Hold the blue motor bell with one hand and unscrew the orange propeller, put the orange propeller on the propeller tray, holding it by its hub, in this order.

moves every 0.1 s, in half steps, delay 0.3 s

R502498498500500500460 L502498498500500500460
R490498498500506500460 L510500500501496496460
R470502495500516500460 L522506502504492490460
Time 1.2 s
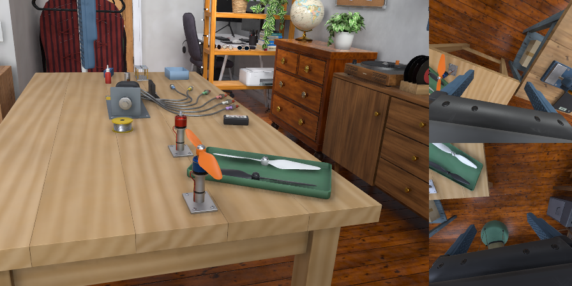C519 R597506418500600500590500544110e715470375 L452516350500600500410500456110e422479228

R448504493500526500460 L534512504507486485463
R434506493500534500460 L541516507510480479500
R426508492500538500472 L547518508510478475500
R426508492502538500500e424488520 L547520508510478475500
R431508490502538500500 L547518508510480475500
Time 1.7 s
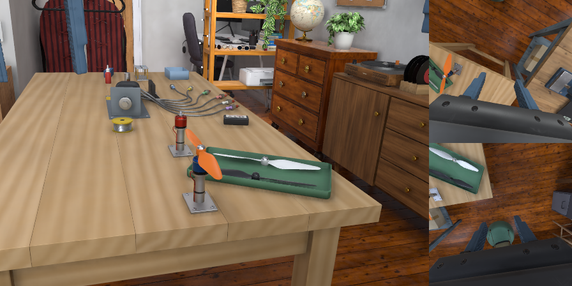C519 R589507417500600500595500531047e710469377 L457519351508600503414508450056e422481227

R433506491500540502500 L547516510510478475500
R436510493500540502500 L547518510510478475500e497526495
R436510493500538500500 L547518510510478475500e497522493
R436510493500538500500 L543516509510478475500
R438508494502538502500 L541516511510478475500
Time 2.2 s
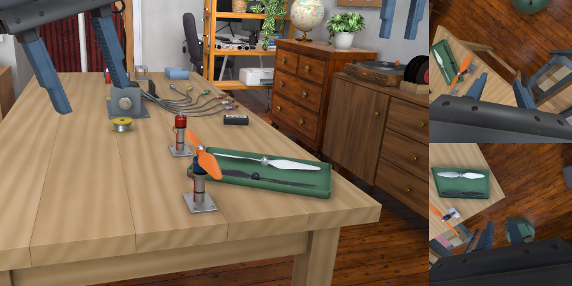C519 R570510416500600499600500495029e693466381 L469524354528595515430531435056e421488224

R442510494502540502500 L541516511510478475500
R444510495500540500500 L543516511510478475500
R444510495500538500500 L541516511510480475500
R446510493500538500500e431498502 L536516512510480475500
R446510493502540502500 L534516512510478475500
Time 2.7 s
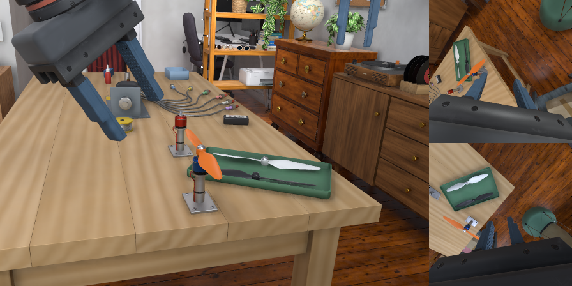C519 R553513415500600500592500460029e678465383 L480530357543585530453550427056e419494219

R448508495502540502500 L534514512512478476500
R452510494500538500500 L535514510512478476500
R454510496500538500500 L533514512510478475500
R456510495500538500500 L529514511510478475500
R456510495502538500500 L529516511510478477500e501524496
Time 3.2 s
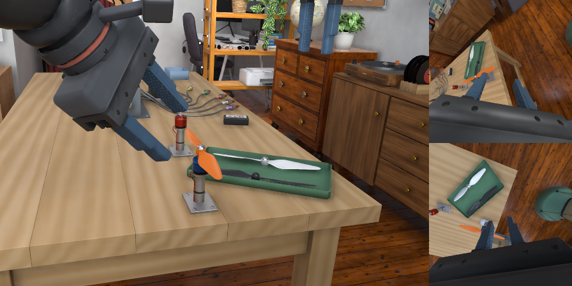C519 R537517414500600500572500430029e663463384 L489535360553570547481564426056e419501215

R458510495502538502500 L529514511510478477500e500520498
R458508495500540502500 L527514511510478475500e502520502
R462510496500540500500 L525514510510478475500
R460508495500538500500 L522514512510478475500
R464512496502538500500 L522514512510478477500
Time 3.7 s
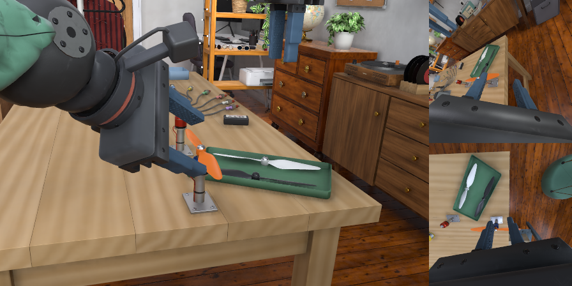C519 R526520413500600500546500411029e650463383 L495539363556555562508571430056e418506211

R466512496502538500500 L520514512510478477500
R470510495500536502500e451506492 L521510510510480477500
R478506496500530502500e457508493 L519510507507484481500e506534513
R480504497500528500500 L517510507507484483500e507566507
R482506497500526500500 L517510507507486485500
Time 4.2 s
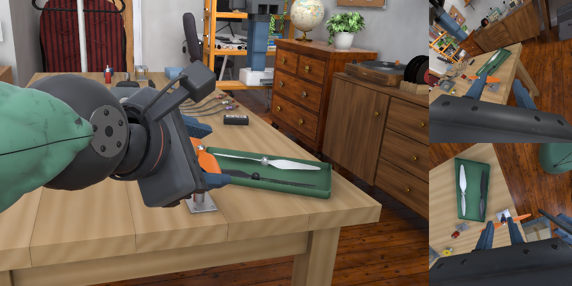C519 R514524412501600500509500400029e639464382 L500544366552535578540571442056e418509210

R484506497502522500500 L513508504506488487500
R488506498502520500500 L513508504506488487500
R488504498500520500500 L511506504506488487500
R488504498500522502500 L509506506506488487500
R486504498500522502500 L509506508507486485500
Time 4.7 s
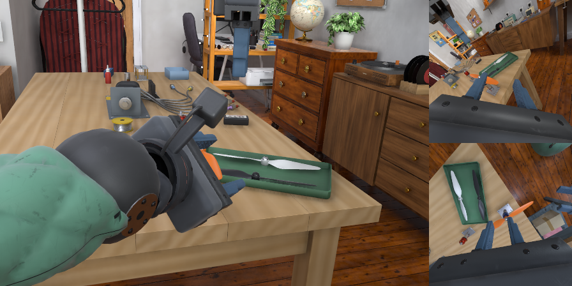C519 R509526412500600500485500401029e633463381 L503547368546524586556567452056e421525209

R486506498500524500500 L509508508507486485500
R487506496500524500500 L509508506507486485500
R489506496500524500500 L507508505507486485500e557618501
R488506498500524500500 L507508505507486485500e569630501
R488508498500526500500 L507510507507484485500e583634504
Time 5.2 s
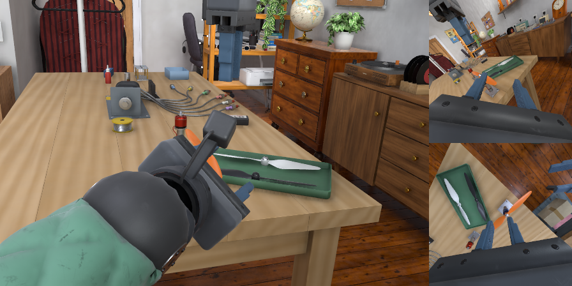C519 R505528412500600500465500406029e629464380 L505549370538514591570561462056e428551207

R486510498502530500500 L509510508509482481500e605646506
R486510498502536500500 L509514510510478477500e629656508
R484510497500538500500 L507516509510476475500e648654511
R486510498500538502500 L505514509510476477500e658638515
R488514498500540500500 L505516509512478476500e667626518
